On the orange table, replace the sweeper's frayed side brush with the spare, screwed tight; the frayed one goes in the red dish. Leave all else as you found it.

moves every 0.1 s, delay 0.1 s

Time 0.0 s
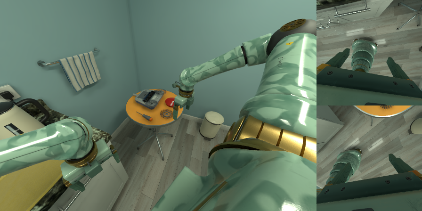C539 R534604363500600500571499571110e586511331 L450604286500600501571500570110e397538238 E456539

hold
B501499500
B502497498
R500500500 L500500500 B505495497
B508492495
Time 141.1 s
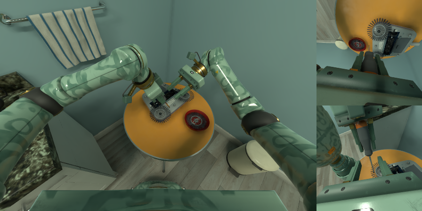C552 R514585334425552459452500588048e584579294 L503585328540589522453499588032e414560301 E500552

hold
L500499499
L500499498
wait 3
R493505494500500500497
R485511490
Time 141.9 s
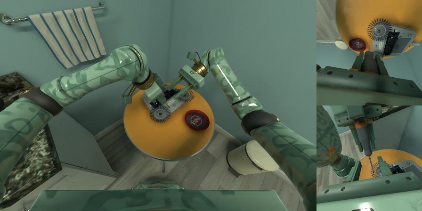C552 R514585334425552459452500588048e584579294 L503585328540589522453499588032e414560301 E500552

R481513488
R482511490
R487509492e490512495
R491506494
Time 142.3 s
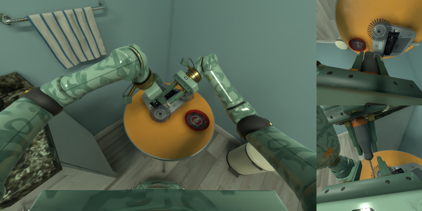C552 R508589330425552459452500588045e581584291 L503585328540589522453499588032e414560301 E500552

R495503497
hold
hold
R500499499500500500460
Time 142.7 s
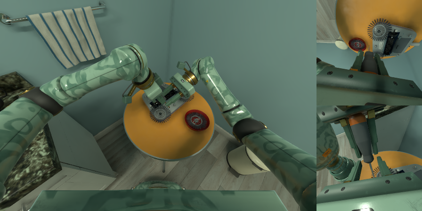C552 R505591329425552459452500588045e579586290 L503585328540589522453499588032e414560301 E500552

R500499499500500500460
R500500499500500500469
hold
hold
hold
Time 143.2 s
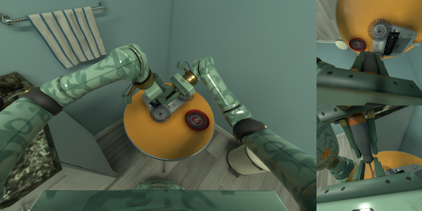C552 R505591329425552459452500588026e579586290 L503585328540589522453500588032e414560301 E500552

L500499500500500500524
hold
hold
R500499500
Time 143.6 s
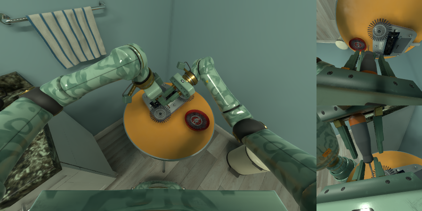C552 R505591329425552459452500588026e579586290 L503585328540589522453500588056e414560301 E500552

L497493498
L492483495
L486470492
L482460490
L481455489
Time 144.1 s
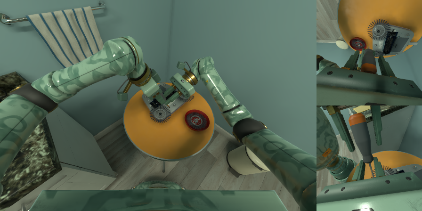C552 R505591329425552459452500588026e579586290 L501581327540589522453500588056e411555302 E500552

L481457490
R497502499505498499500 L480468494
R491508497513493498500 L478483500
R484515496522487496500 L472495506
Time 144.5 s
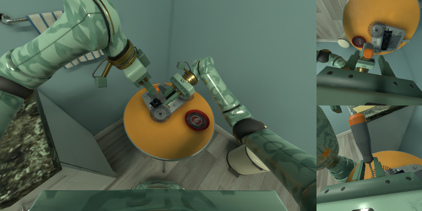C552 R505592329425553459451498587026e578586290 L492562323540589522453499588056e404543301 E500552

R479522495529482494500 L464499510
R476525495533478492500 L459499511
R476527494533475491500e467507498 L457498511
R477527495530472490500e464507496 L458498511
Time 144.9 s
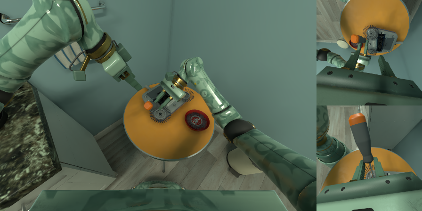C552 R497600327440572467430473566026e570588291 L478561326540589522453500588056e394544294 E500552

R477529495528471489500e464506495 L458499512
R477530495526469488500e465505493 L458499512
R477531495524468487500 L458499512
R477532494521467486500 L461499510
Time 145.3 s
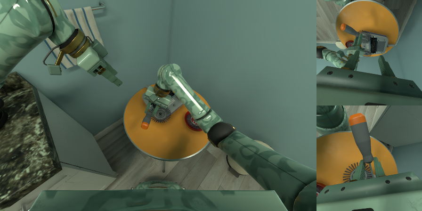C552 R487613325464591480407467517026e555590289 L461561331540589522453500588056e384545285 E500552

R477534494518466485500e471496497 L468499509
R479531495515469485500e475493500 L479499506
R483526497511474487500 L491499503
R489526497507482491500
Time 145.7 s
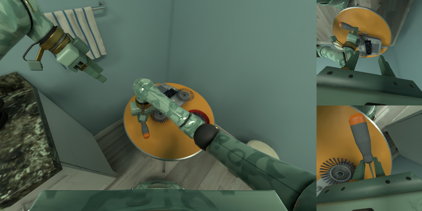C552 R478626323491599495407490465026e542589287 L447560335540589522453500588056e379545279 E500552

R495530498 L501499499
R499532499501498499500
R500527500
R500521499
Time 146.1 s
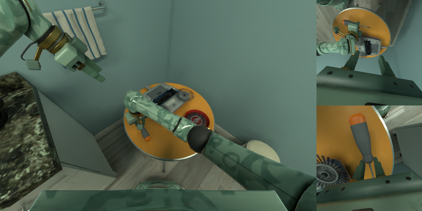C552 R475638322500600500413501450026e537589285 L447560335540589522453500588056e378545279 E500552

R501515499
R501510499
R500505500
R500502500
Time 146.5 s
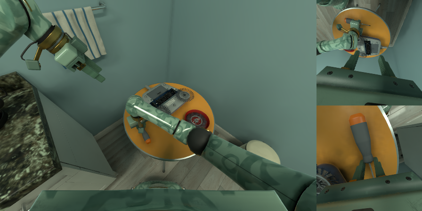C552 R475645322500600501413500450026e537591284 L447560335540589522453500588056e378545279 E500552

hold
hold
R500500499499500500520
hold
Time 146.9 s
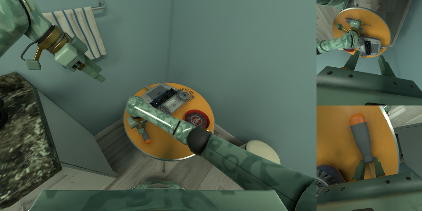C552 R475646322500600501413500450026e537591284 L447560335540589522453500588056e378545279 E500552

R500499500500500500500
hold
R501495500
R500487499
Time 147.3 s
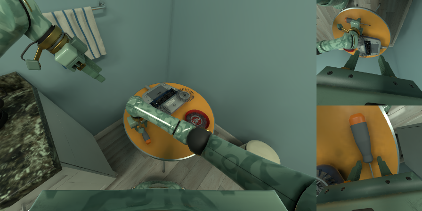C552 R475646322500600500413500450046e537590284 L447560335540589522453500588056e378545279 E500552

R500474499
R500460500
R504457499500500500505
R509465495e512493511
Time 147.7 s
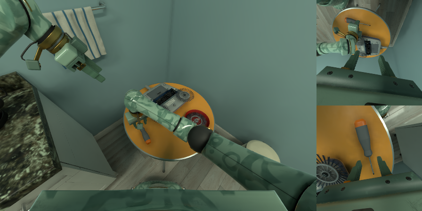C552 R475634322500600500413500450046e537589285 L447560335540589522453500588056e378545279 E500552

R515469491500500500508e522491515
R520466488e531483523
R522462487499500500507e535472530
R524460486e536464531
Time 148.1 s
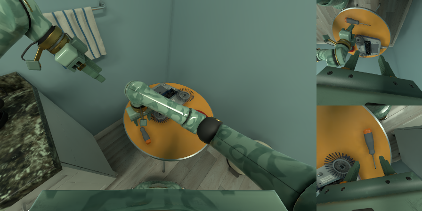C552 R480622320499600501413500450058e545585291 L447560335540589522453500588056e378545279 E500552

R523463487499500499505
R519469488
R513480491
R506491496
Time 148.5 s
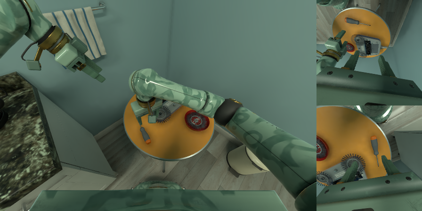C552 R490606314499600501413500450070e558573302 L447560335540589522453500588056e378545279 E500552

hold
hold
hold
R501499499
hold
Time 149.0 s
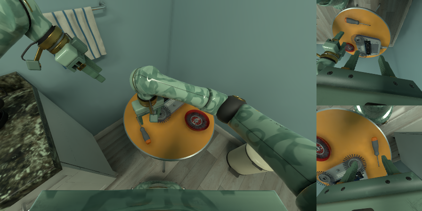C552 R491605314500600501413500450070e559570303 L447560335540589522453500588056e378545279 E500552

hold
hold
hold
hold
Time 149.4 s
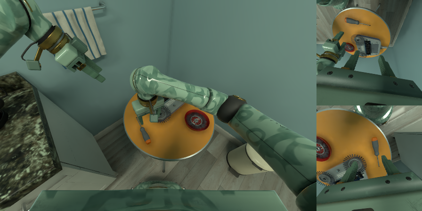C552 R491605314500600500413500450070e560570303 L447560335540589522453500588056e378545279 E500552

hold
hold
hold
hold
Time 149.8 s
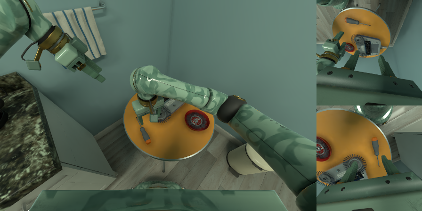C552 R491605314500600500413500450070e560570303 L447560335540589522453500588056e378545279 E500552

done
